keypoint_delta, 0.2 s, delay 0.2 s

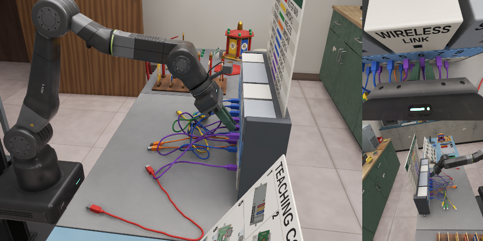R 140 450 796, 60 79 -9, -15 0 -99, 13. Base. Camera 591, 0 48 88, 100 0 0

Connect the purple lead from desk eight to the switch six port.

R499501499504498516500498486 B500500500
